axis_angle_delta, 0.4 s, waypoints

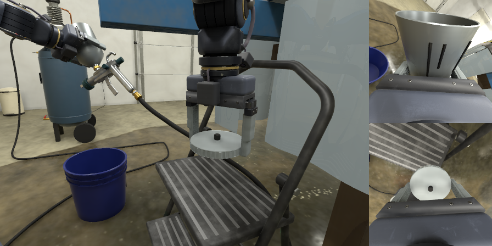R 410 -361 660, 3 -4 -100, -29 -96 3, 99. L 640 156 815, 91 -22 -34, 5 -78 63, 87. Camera 62 -433 802, 89 36 -29, 38 -92 2

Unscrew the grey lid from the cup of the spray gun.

right position: 2.2 0.1 -6.3; rotation: 0.78 0.32 -0.54 2.1; gripper: 9.0
left position: 4.0 7.1 1.3; rotation: -0.78 -0.28 0.56 0.7; gripper: 7.7
